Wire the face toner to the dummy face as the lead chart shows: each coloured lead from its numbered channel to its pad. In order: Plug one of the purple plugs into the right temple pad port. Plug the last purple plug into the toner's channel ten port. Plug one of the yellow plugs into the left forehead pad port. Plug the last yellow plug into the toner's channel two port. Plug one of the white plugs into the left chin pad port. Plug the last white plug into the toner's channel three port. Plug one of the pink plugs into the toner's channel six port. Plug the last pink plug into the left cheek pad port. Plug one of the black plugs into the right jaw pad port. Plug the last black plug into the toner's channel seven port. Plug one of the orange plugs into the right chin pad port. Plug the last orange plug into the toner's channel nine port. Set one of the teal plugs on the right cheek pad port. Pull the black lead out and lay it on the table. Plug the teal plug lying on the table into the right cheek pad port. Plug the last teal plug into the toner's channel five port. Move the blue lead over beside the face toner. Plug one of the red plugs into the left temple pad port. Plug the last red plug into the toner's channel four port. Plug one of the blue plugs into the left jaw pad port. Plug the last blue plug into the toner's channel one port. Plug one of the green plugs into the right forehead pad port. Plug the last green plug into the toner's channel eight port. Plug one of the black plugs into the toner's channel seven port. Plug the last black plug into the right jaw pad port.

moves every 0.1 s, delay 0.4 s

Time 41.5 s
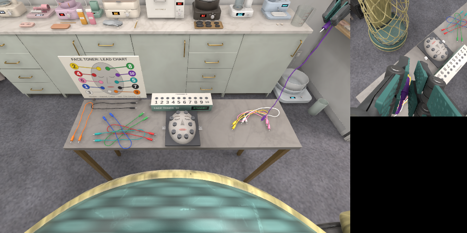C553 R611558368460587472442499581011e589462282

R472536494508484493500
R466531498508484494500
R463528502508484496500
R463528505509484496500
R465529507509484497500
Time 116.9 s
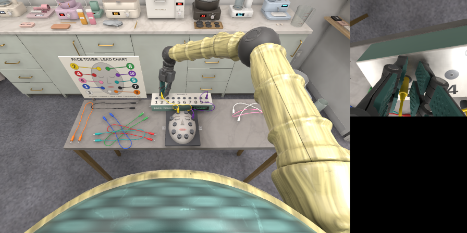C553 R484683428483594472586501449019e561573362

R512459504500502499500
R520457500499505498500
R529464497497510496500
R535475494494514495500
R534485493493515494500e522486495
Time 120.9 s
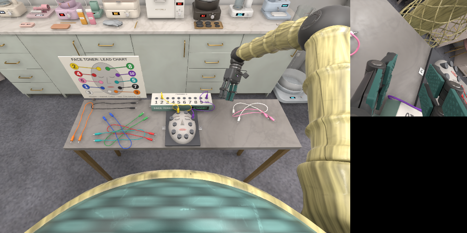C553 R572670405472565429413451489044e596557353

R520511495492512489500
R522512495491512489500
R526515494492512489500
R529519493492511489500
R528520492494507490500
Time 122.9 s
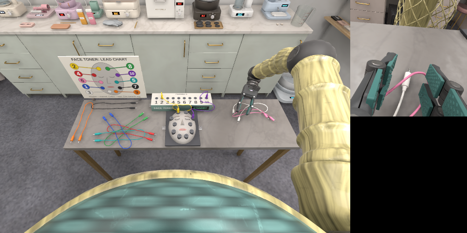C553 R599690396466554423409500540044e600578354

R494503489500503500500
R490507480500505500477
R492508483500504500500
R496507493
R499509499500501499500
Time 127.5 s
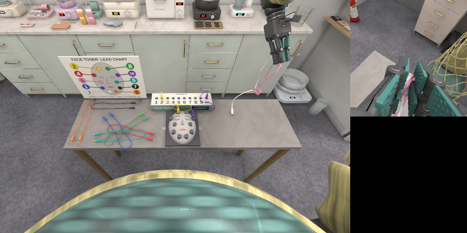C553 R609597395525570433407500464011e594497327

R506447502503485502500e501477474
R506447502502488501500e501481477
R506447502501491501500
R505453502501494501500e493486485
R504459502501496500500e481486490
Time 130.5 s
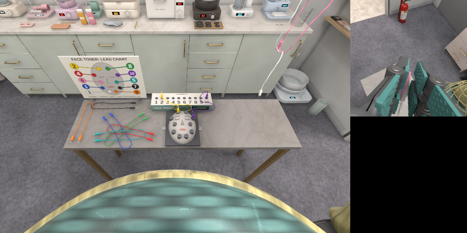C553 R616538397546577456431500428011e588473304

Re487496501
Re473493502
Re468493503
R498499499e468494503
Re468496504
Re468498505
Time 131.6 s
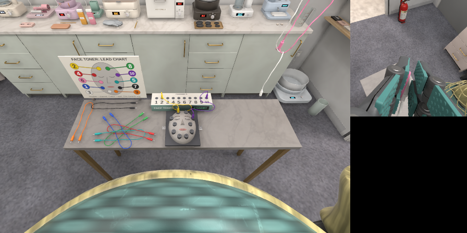C553 R616538397546577455431500428011e565470307

Re470507508
R500506499e477506507
R501518497e489504505
R505532496501500501500e500504504
R508543495502501503500e506504504
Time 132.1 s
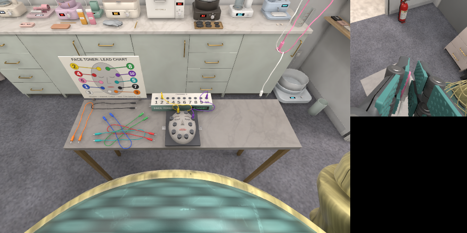C553 R616538397546577456431500428011e551472311

R508549493504502504500
R505551491505503505500
R498550489507504506500
R489548486508505508500
R480543482510505509500
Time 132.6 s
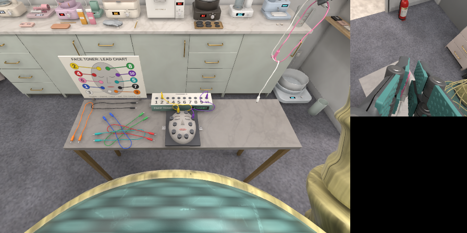C553 R619554395544579457430500429011e547475314

R471536480510505509500
R464531478510506509500
R460528479511506509500
R458527481511506509500
R458526483510506508500
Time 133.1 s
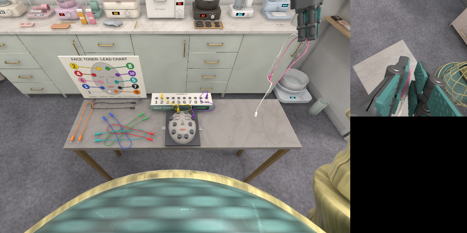C553 R614580387530589466424500435011e552472310

R457526484510506508500e498489483
R456527485511506508500e499490485
R456527486511506508500e502492487
R456527488511505508500e504494489
R456527488512505508500
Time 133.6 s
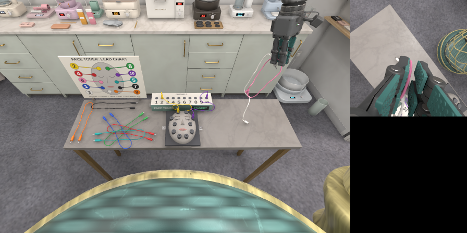C553 R594595379515597480418501443011e551466301

R456528488512506507500
R457528487511506507500
R457529487511505506500
R458529487512505506500
R459530487512505506500
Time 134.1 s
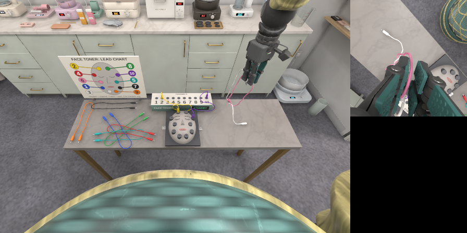C553 R570610372501600500412501452011e550462295

R459530486512505506500
R459530486512505506500
R459531485512505505500
R460531485512505505500
R460532485511504505500
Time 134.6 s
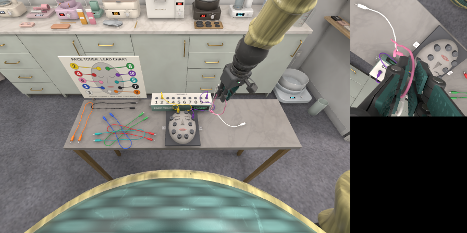C553 R544628364491597524407501463011e556465300

R460532486509504504500e497539547
R460533486508503503500
R461535486506502502500
R467536489504501502500
R478537493
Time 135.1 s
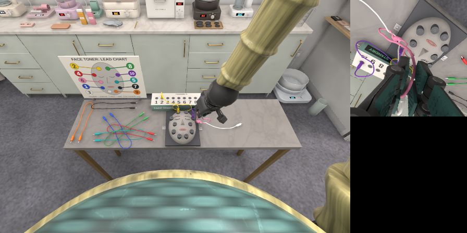C553 R522645356487588545404500472011e558481321

R490534496501500501500
R497527499
R499517500
R499507499
hold
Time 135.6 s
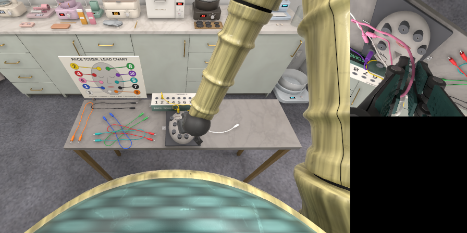C553 R507664351487584552403500475011e546504340

hold
hold
hold
R500500500
R502500500
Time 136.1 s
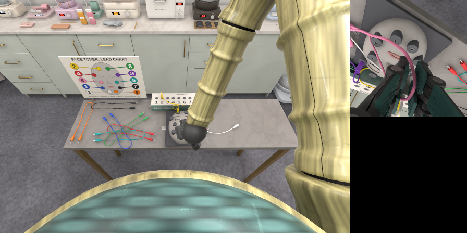C553 R506670351486584553403500475011e545509344

hold
hold
hold
hold
hold
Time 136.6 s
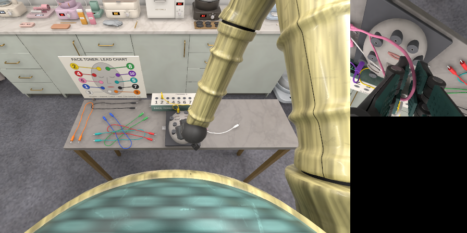C553 R506671351486584553403500475011e546509344

hold
hold
R499499500
hold
hold
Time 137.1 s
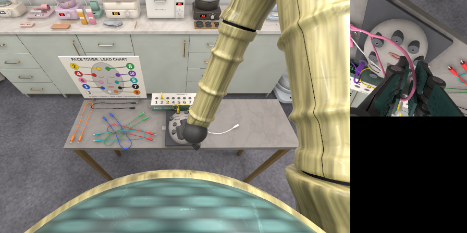C553 R506671351486584553403500475011e546509344

R500500500
hold
hold
R499503500
R498508501
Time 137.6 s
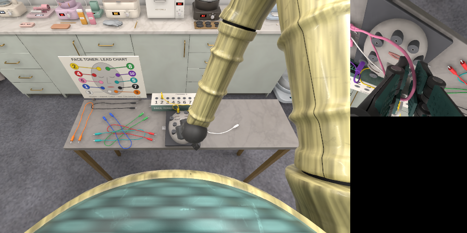C553 R506670351486584553403500475011e546509344

R498513501
R499518500
R500519500
R500517500e501521510
R500514500e502517508
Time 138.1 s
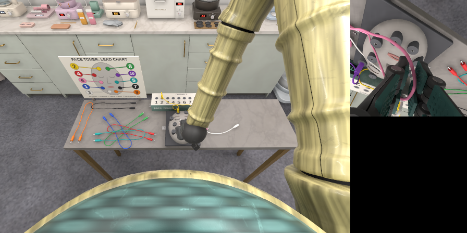C553 R506673351486584553403500475011e545512346

R500511499e500513506
R500509499e499511505
R500508500e499510504
R500506500e499507503
Re499504501
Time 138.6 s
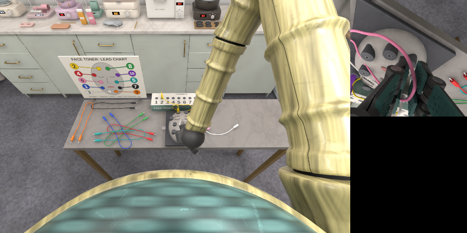C553 R506682351486584553403500475011e545522351

hold
hold
hold
R500504500
R500508500
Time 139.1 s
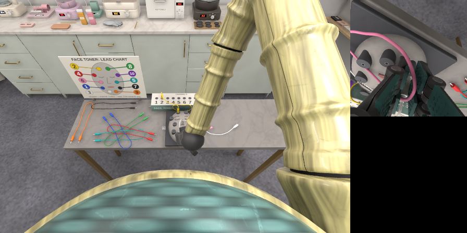C553 R506685351486584553403500475011e544525352

R500511500
R499511501
R499509501
hold
R499503501
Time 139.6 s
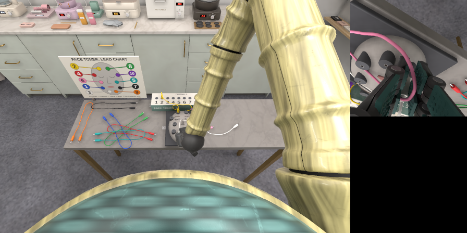C553 R506686351486583554403500475011e544527353

R500500501
hold
R499500501
hold
hold
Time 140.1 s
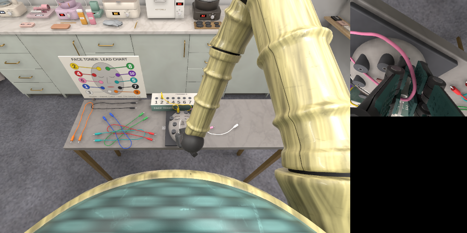C553 R506687351486583554403500475011e544527353

R500502501
R500504501
hold
R499504501499500500510
R499504501499500500509
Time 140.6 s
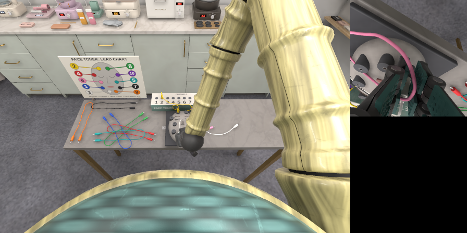C553 R506687351486584553403500475011e544527353

R500503501
hold
R501497498
R501484496
R502470495499500499500
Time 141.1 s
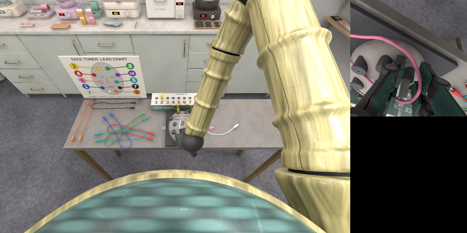C553 R506688351486584553403500475020e544528353

R506460496495498498500
R509460497491496497500
R507475498493496498500e500459475
R503492500e488482487
Re480493493
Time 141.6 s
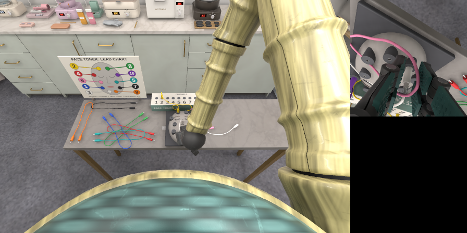C553 R507677349487585550403500474020e545514347

R500499501499500499540e480492493
R505491501493497498540e486479484
R511482503487494496540e492466473
R513479504485492494538e491464469
R512481504484491493500e484470470
